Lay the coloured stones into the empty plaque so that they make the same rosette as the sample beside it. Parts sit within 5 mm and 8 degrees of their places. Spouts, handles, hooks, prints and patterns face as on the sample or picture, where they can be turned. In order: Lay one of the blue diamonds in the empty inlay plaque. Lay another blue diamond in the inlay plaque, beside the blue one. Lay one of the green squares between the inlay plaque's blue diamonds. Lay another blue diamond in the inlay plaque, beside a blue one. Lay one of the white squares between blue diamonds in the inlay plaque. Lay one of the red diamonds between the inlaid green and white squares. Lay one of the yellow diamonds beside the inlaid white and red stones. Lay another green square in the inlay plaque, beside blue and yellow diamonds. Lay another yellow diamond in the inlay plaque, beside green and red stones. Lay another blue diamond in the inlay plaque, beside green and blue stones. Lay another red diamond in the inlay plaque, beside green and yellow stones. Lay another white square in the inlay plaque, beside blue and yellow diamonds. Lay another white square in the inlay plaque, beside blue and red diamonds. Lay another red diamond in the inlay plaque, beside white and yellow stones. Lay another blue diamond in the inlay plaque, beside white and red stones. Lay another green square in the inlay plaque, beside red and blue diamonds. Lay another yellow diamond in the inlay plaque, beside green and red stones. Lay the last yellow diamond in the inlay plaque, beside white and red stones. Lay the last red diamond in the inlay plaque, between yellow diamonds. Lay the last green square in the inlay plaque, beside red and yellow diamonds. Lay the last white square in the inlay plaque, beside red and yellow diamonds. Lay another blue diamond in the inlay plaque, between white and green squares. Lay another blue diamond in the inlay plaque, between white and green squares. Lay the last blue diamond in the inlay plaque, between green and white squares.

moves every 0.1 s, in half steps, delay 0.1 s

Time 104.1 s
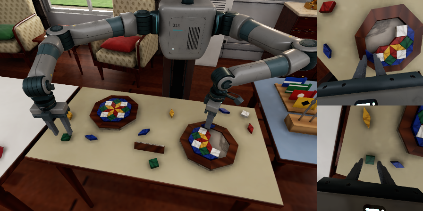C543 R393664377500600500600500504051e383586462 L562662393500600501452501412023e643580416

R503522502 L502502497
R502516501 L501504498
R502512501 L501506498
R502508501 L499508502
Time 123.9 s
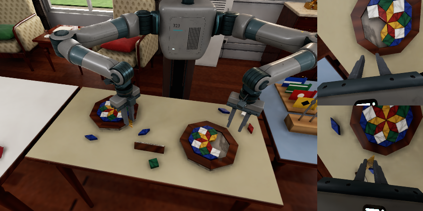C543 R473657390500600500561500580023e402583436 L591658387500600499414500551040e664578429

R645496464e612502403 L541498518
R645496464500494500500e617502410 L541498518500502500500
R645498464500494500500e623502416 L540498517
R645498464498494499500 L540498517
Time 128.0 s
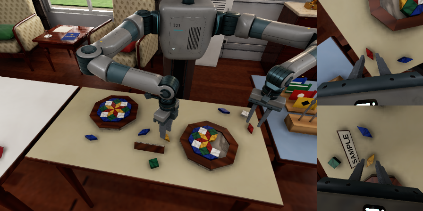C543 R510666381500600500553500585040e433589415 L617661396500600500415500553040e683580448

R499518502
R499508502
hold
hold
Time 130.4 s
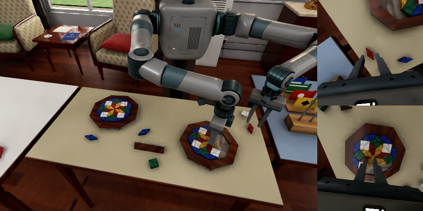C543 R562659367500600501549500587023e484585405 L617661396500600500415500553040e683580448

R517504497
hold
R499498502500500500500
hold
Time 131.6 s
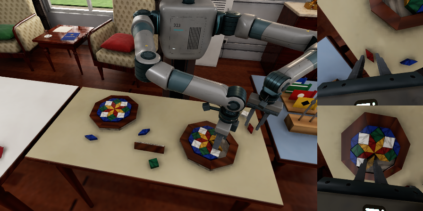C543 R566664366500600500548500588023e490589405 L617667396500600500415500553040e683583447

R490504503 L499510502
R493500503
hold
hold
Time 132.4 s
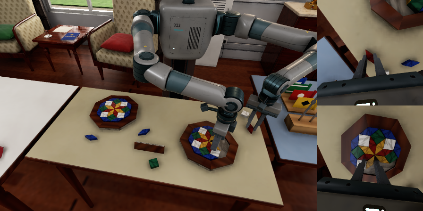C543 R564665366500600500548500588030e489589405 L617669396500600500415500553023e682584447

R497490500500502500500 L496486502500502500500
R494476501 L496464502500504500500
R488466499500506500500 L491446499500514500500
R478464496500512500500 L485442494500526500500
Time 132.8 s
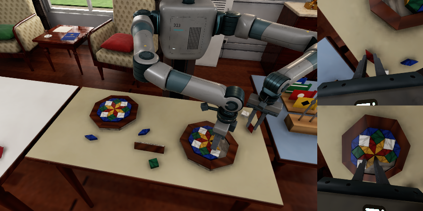C543 R564663366500600500549500587030e489589405 L617667396500600500416500554023e683583447

R463470493500518500521 L472448487500536500500
R446476486500522500500 L460460483500544500500e473474468
R433482483500524500500 L450470476500548500500
R422488481500526500500 L443478473498550499500
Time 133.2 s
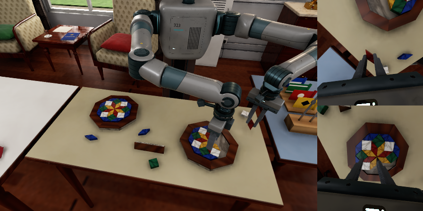C543 R558659364500600500557500582051e484586405 L612659394500600500428500570023e681580445

R418492480500526500500 L440484471498550499500
R415496478500526500500 L438488473499548502500
R415498478500524500500 L440494471499548502500
R413498477500524500500 L440496471499548502500
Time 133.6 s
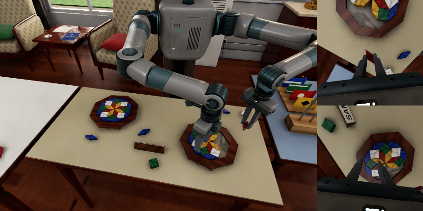C543 R545658360500600500568500573051e474585405 L603657389500600500450500586023e674577437

R414498479500524500500 L438498470500550500500
R414498479500526500500 L437498471498550499500
R414498479500524500500 L437498471498550499500
R412498478500524500500 L438498470497550500500
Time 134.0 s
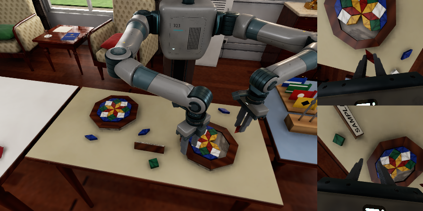C543 R532658356500600500578500563051e463585406 L594657384500600500475500597023e666578430

R415498478500524500500 L440498471499550502500
R415498478500526500500 L440498471500550500500
R415498478500526500500 L438498473500550500500e439500461
R412498478500526500500 L438498470500548500500e438500463
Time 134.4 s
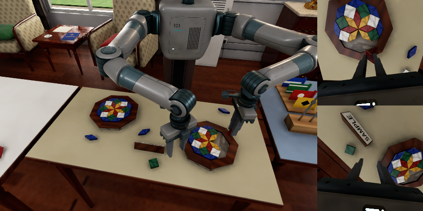C543 R518658352500600500586500552051e454585407 L584657379500600500503500600023e657578424

R414502479500524500500 L440500471497548500500e437500464
R416506479500524500500 L441504472497548500500
R424512482500524500500 L447508474497548500500
R437514484499522502500 L454512479500546500500
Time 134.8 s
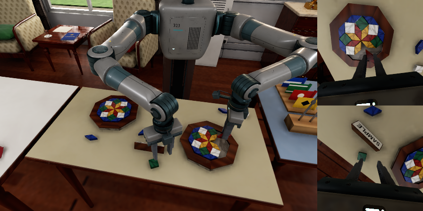C543 R505659348501600500592499540051e446585409 L574658374500600500530500595023e648578418

R453514490499518502500 L466514485500538500500
R474510496
L491504496
L497500500
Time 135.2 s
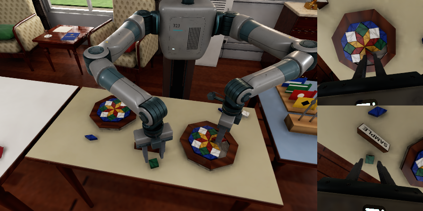C543 R498661347500600500595500531051e442587411 L569660371500600500548500588023e642580415

hold
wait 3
R502496501 L503498502
hold
hold
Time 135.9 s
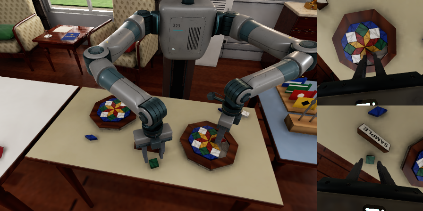C543 R498661346500600500595500531051e442587411 L569660371500600500548500588023e641580415

L500498503
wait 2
R500512503 L500508503
R500526503 L500518503
R500536503 L499522502
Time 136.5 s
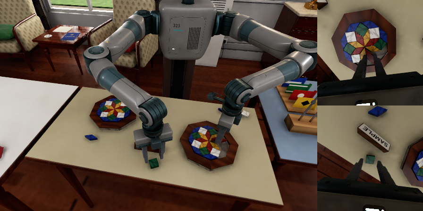C543 R498662346500600500595500531051e442587411 L569661371500600500548500588023e642580415

R500534503 L496520502
R500528503 L493514503
R500522503 L489510505
R500516503 L489506505
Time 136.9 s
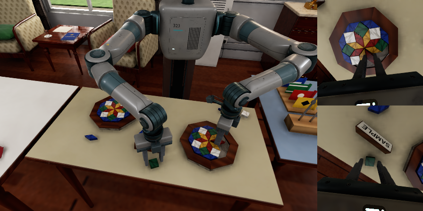C543 R498668346500600500595500531051e442590411 L569664371500600500548500588023e641582415

hold
R499504502
hold
R499500502500500500460 L499498502500500500510
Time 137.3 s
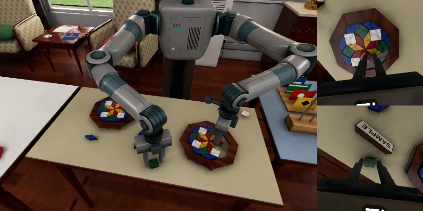C543 R498669346500600500595500531051e442591411 L568665372500600500548500588023e640583414

R500498503500500500460 L499498502500500500507
R500498503500500500460
R500498503500500500490
R502486501500500500490 L500490503
R503464502500496500490 L502476504
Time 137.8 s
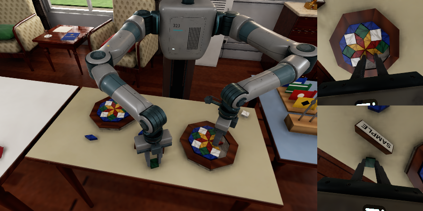C543 R498669346500600500595500531034e442591411 L567665372500600500548500588030e640583414

R512446504500486500500 L506466509500502500500
R523440509500474500500 L514466518
R539448514500464500500 L528472530500504500521
R560460516500456500500 L542478541
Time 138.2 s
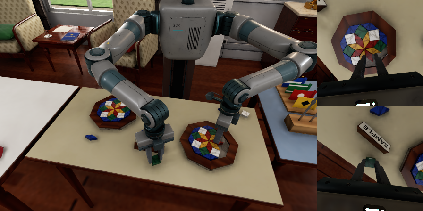C543 R500662347500600500592500539034e443588411 L568660373500600500549500587030e641581415

R576470518500452500500 L552484550500504500500
R588478522500450500500 L560488556
R591484524500450500500 L563494560
R596490525500450500500 L563496563500504500500
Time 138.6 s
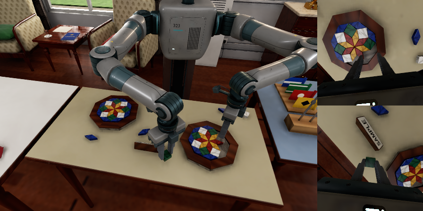C543 R513657350500600500577500564034e451585408 L578658382500600499551501586051e653579421

R596494525500450500500 L563498566e563496543
R596496525500450500500e572498486 L563498566501504498500e568494547
R596496525498450499500e571494487 L565498564
R596494525498450499500 L565496564503504500500
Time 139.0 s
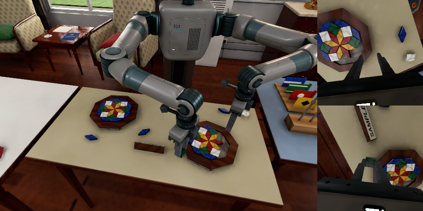C543 R527657353500600500559500581034e459585406 L587658391500600499552501585051e662578427

R596498525500450497500 L565498564
R594498524501448498500 L565498564
R594498524500450500500 L562498565500504500500e561500559
R593498525500450500500 L562498565e557498561
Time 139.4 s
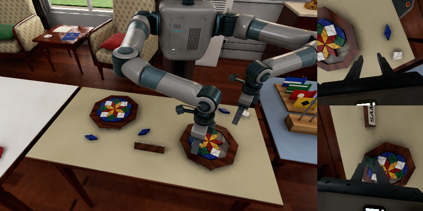C543 R544657357500600500530500595034e473584405 L599658402500600500554500584051e675579439

R594498524498450499500 L563498566500504500500e555498564
R593500525498450499500 L563500566
R594500524498450499500 L563500563501504498500
R591504524498450499500 L561504562
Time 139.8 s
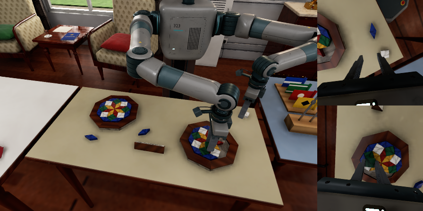C543 R560657361500600500503500600034e486584405 L609658412500600500555501583051e685579450

R582510523500450500500 L555510557501504498500
R570514519500452500500 L548514550
R551514515500462500500 L533514536
L518508523500502500500
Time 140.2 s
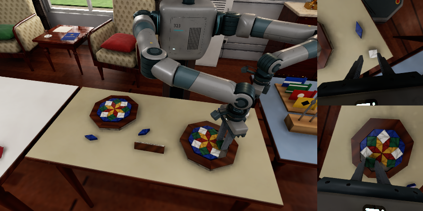C543 R571659364500600500479500598034e496585406 L617660419500600500557500582051e690580458

R511504505
hold
hold
hold
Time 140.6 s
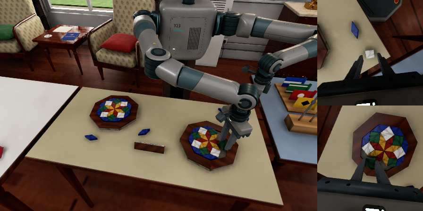C543 R574660364500600500473500596034e500586407 L619661421500600500557500582051e692581462

R498508503 L499510502
R496518502 L499520502
R495520504 L499528502
R493514503 L497530500
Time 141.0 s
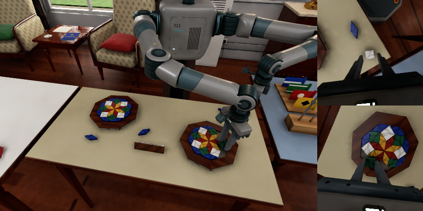C543 R574662365500600500473500596034e500587407 L619663421500600500557500582051e692582462

R492504504 L497526500
R491500506 L499522502
R493502507 L499516502
R495506504 L499512502
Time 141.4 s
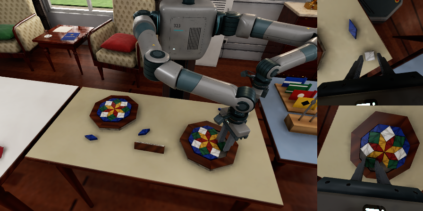C543 R573663365500600500473500596034e499588407 L619667421500600500557500582051e692584461

R498508503 L497508500
R499506502 L497506500
hold
L498500503
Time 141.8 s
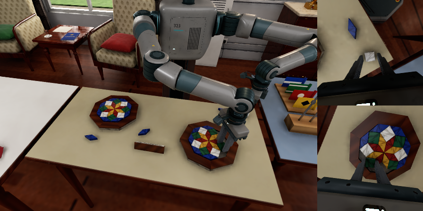C543 R573665365500600500473500596034e498589407 L619669421500600500557500582051e692585461

hold
R498498503500498500510 L498498503500500500460
R498498503500498500507 L499498502500500500460
L499498502500500500460
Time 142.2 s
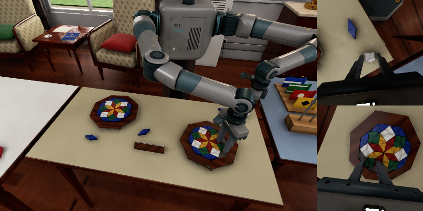C543 R573665365500600500472500596043e498589407 L619669421500600500557500582036e691585461

L499498502500500500490
R496490502 L497486500500500500490
R493476503 L497464500500498500490e500480497
R482466504498502499500 L490446493
R465464511498504499500 L481442486
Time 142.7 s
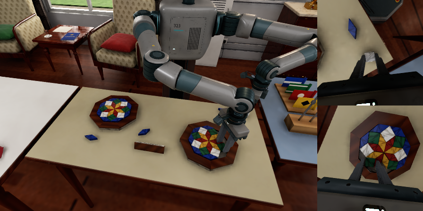C543 R572664365500600500472500596041e498589407 L619668421500600500557500582034e692584461

R440470518500504500500 L468450472500498500500
R412476525500506500500 L455462460501496498500
R389482531 L444470447
R374488534500506500500 L436478439500496500500
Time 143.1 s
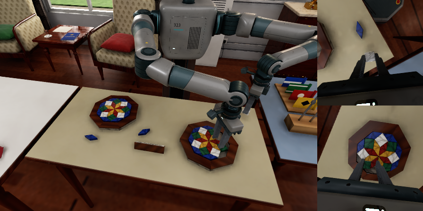C543 R565659367500600499474501597041e488585405 L615660417500600500556500583034e689580456

R364494537 L431482435498496499500
R360496539503504500500 L429490434497496500500e433490422
R357498540503504500500 L429494434497496500500
R357498540502506501500 L428496433499496502500
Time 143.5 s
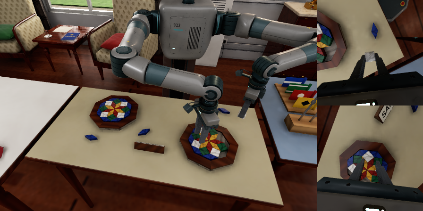C543 R544658372500600499476501597041e465584405 L605657407500600501554499584034e680578444

R357498540502506501500 L428496433500496500500
R357498540502506501500 L428498433500496500500
R357498540 L431498432498496499500
R357500540502504501500 L431498432497496500500
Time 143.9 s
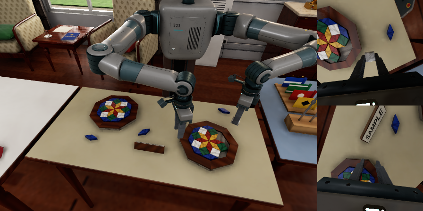C543 R522658378500600499479501598041e443584410 L593657395500600501552499585034e669578433

R360502539502504501500 L429500434497496500500
R365506540502506501500 L431504435497496500500
R377512537 L437510440500496500500
R394516530502506501500 L448514450500496500500e437510461
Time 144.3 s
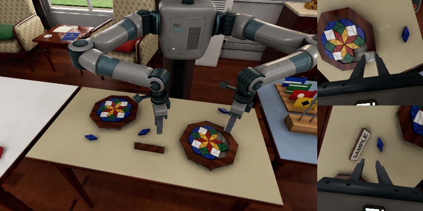C543 R499658384500600499482501598041e422584420 L582657384500600500550500586034e657578424

R422516522 L463514463e453508473
L478510479497498500500e472506484
Le487506493
hold
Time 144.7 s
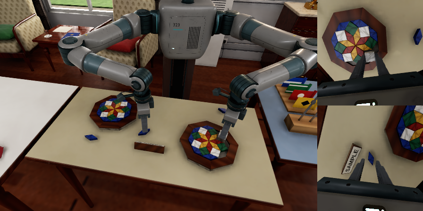C543 R484661388500600500484500599041e410586429 L575660377500600501549499587034e648580418

hold
hold
R499510502 L500508503
R499520502 L500518503
